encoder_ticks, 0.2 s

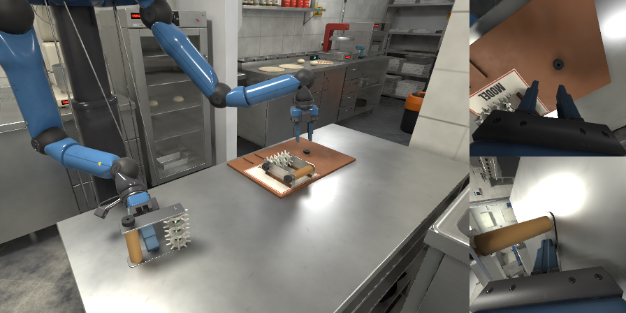R joints -20 -5 96 -39 -44 -43, 573 -140 18, 84 -16 -52, -51 10 -86, 0. L joints 35 34 76 0 -104 -81, 543 539 99, 9 6 -99, 71 69 11, 37. Torso joints 723. Base. Camera 1068 -338 509, -65 62 -45, 69 72 1
1823,1997,3138,1605,1551,1564,0,2445,2430,2918,2050,865,1129,37,723,0,0,2048

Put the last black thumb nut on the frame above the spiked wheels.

1827,2002,3121,1621,1552,1553,0,2476,2500,2749,2047,919,1207,37,722,0,0,2048
